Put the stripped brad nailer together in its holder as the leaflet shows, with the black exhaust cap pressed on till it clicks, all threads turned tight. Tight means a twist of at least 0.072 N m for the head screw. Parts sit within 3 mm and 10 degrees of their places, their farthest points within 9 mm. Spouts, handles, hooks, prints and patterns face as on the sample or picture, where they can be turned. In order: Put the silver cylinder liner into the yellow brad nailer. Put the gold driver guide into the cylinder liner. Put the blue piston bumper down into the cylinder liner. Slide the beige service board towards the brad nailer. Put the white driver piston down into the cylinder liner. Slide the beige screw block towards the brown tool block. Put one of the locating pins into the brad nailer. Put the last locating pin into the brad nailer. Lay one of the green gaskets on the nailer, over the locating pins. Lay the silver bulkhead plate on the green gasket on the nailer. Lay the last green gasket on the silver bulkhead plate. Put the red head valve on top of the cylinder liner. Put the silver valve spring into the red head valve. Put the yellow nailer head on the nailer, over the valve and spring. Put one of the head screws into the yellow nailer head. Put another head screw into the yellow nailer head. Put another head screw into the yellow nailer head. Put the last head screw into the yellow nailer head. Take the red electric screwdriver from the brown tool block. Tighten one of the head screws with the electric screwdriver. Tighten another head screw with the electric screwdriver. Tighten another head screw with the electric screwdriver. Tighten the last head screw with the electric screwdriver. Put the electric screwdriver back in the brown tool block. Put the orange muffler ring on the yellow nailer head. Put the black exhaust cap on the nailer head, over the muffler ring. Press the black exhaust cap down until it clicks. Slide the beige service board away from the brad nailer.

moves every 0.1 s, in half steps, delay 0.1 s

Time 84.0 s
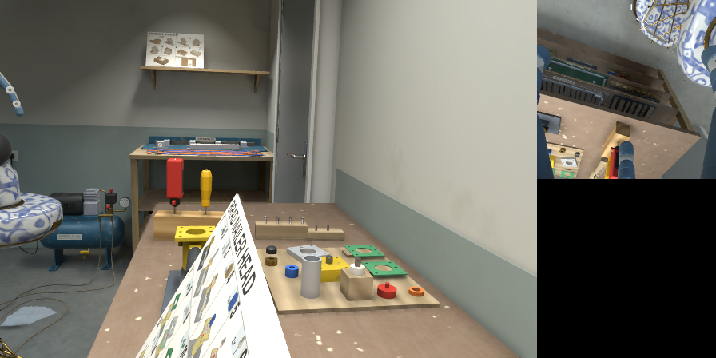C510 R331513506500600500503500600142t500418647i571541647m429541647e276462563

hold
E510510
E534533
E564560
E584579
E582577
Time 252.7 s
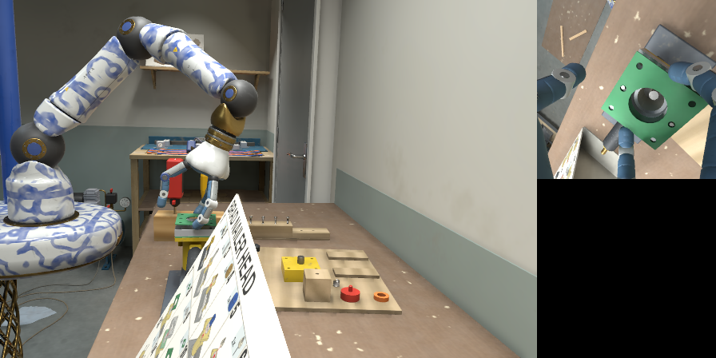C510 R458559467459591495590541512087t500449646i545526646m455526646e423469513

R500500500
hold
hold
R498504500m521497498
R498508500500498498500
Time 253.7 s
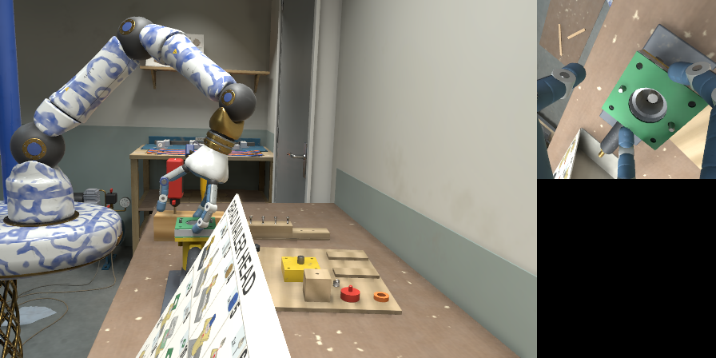C510 R458561467460591494591540513087t500449646i545525646m455526647e423469513

Ri478497497
Rt500497500i480498498m519498498
R498500500t500491500i485502499m514501499
R496500500t500486500i492505501m508505501
Rt500483500i499510502m500509502
Rt500483500i508513503m492513503
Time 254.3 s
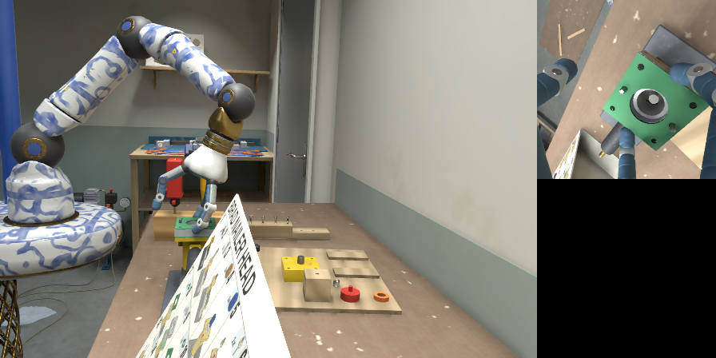C510 R457561467460592494591540513101t500436647i546530647m454530647e422469513

Rt500487501i514513502m486513502
Rt500491500i517509499m483509499
Rt500494500i515501498m486501498
Ri510498497m491498497
Rt500499500i506497498m495497498
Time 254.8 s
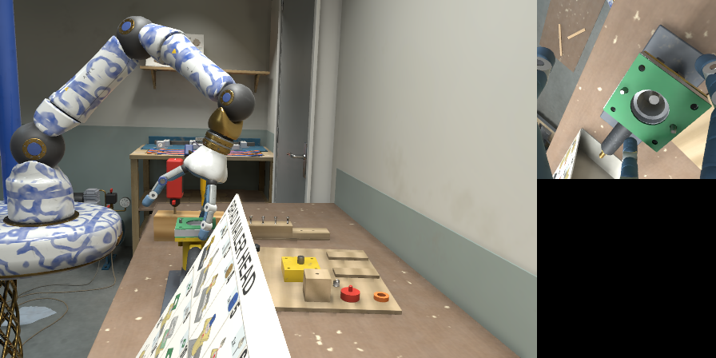C510 R457561467460592494591540513140t500420647i564542648m435542648e422469514

R500500500t500501500
R500498500
R500490500m499500500
R500478500
R500462500
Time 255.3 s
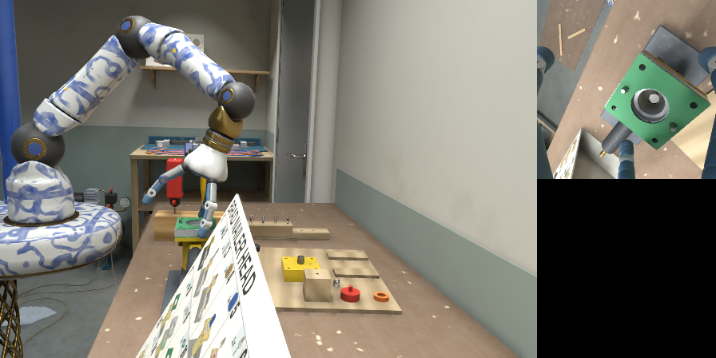C510 R457559467460592494591540513142t500421647i568540647m432540647e422468513

R500454500
R500456500
R498468500
R500482500
hold
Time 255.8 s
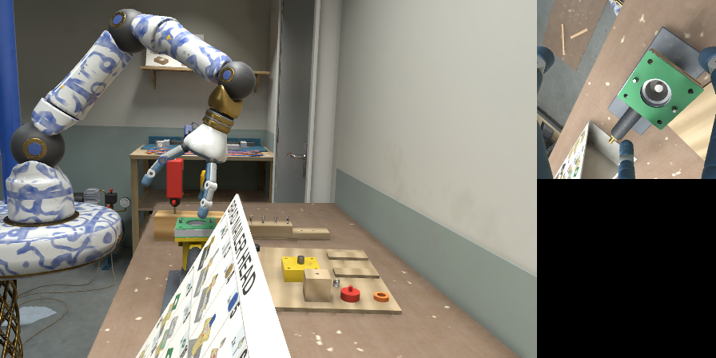C510 R457550467460592494591540513142t500421647i568540647m432540647e418466513

hold
hold
B500497500
B500488500
B500476500
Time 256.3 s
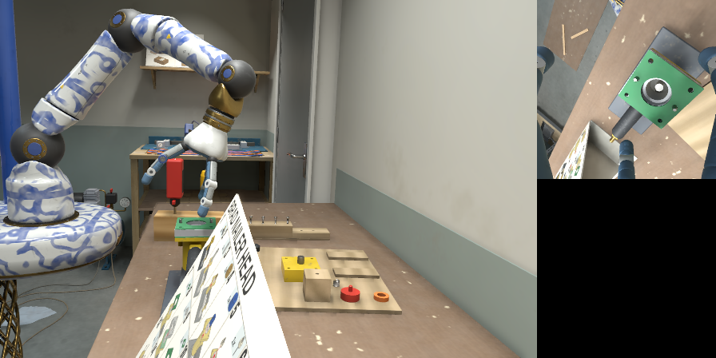C510 R457550466460591494591540513142t500421647i568540647m432540647e418466512

B500464500
B500456500
B500451501
B500451501
B500453501
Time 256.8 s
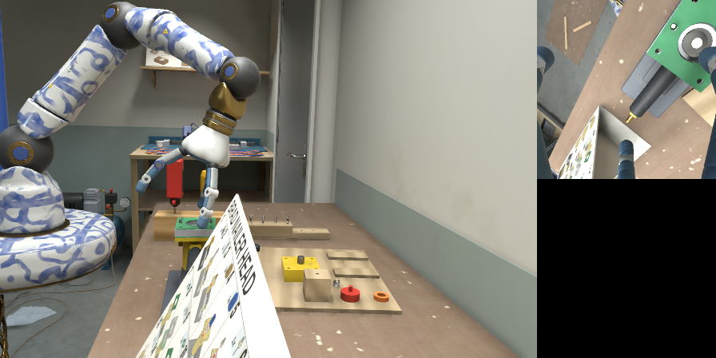C510 R460550446460591494591540513142t500421647i568540647m432540647e421466494

B500461500
B500471500
B500484500
hold
hold
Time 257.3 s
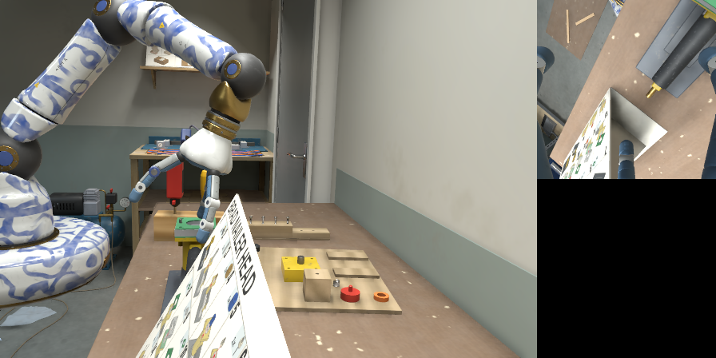C510 R462550430460591494591540513142t500421647i568540647m432540647e423466476

hold
hold
hold
hold
R512496504t500503500i498498500m502499500
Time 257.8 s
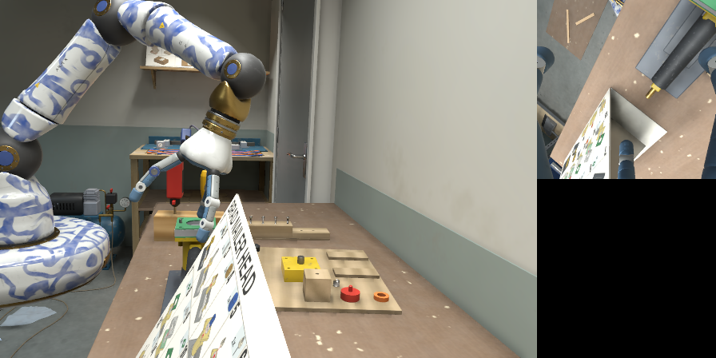C510 R462550431460591494591540513142t500421647i568540647m432540647e423466476

R528494509502498498500t500509500i493496500m507496500
R547500514504494494500t500512500i490494500m510494500
R559512518504490492500t500510500i490494500m510494500
R565520521504486490500t500507500i490494500m509495500
R567522523506484490500t500505500i490494500m510494500
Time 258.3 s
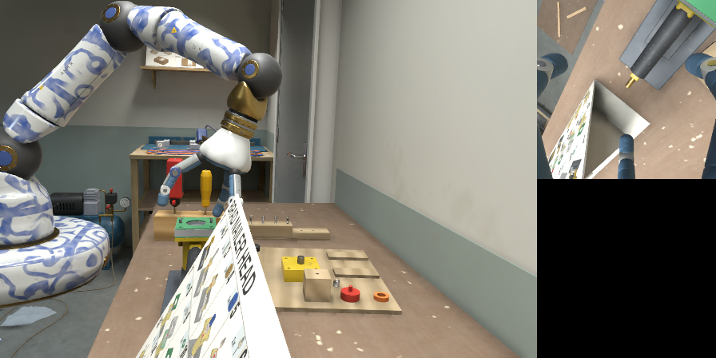C510 R473551434464593495591537519117t500433647i558533647m442533647e427469476

R565524521506484488500t500504500i490494500m510494500
R565526521507484486500t500506500i490494500m510494500
R565526521507482484500t500507500i490494500m510494500
R565526521507482484500t500508500i490494500m510494500
R563528521507482486500t500508500i490494500m510494500e524526499
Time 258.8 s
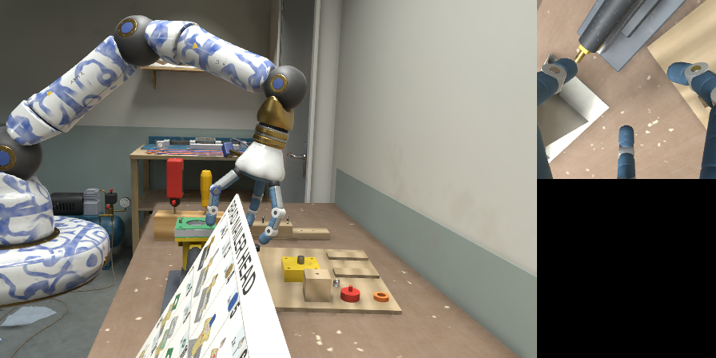C510 R490557439474597495590526534089t500442647i543524647m457525647e434475475

R563528521507480486500t500509500i489494500m510494500e524528501
R563526521507480484500t500509500i489494500m511494500
R563526521505480482500t500510500i489494500m511494500
R563526521505480484500t500512500i489494500m511494500
R563526521505480484500t500512500i489494500m511494500
